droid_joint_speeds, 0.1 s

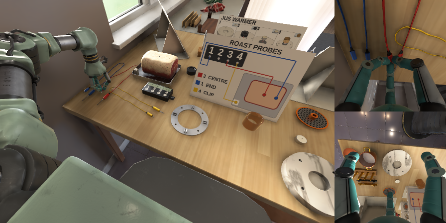R joints 113 81 -85 118 -132 146 97, 335 -429 1123, 0 0 -100, 42 91 0, 142, tips 0 -82 147, 71 41 147, -71 41 147. L joints 96 62 -120 58 135 -95 149, 463 588 902, -14 -3 -99, 62 -78 -7, 3, tips 0 12 145, 5 -6 145, -8 -4 143. Torso joints 388. Base. Head 25 51. Camera 94 33 1417, 57 27 -78, 43 -90 0

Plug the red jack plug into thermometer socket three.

[0.00, 0.00, 0.00, 0.00, 0.00, 0.00, 0.00, 0.00, 0.000, 0.000, 0.000, 0.000, 0.000, 0.000, 0.000, 0.000, 0.000, -0.10, 0.00, 0.01, 0.03, -0.12, 0.16, -0.02, 1.00, 0.000, 0.000, 0.000, 0.012, -0.008, 0.010, 0.011, 0.006, -0.010, 0.000, 0.000, 0.000, 0.00, 0.00, 0.00]
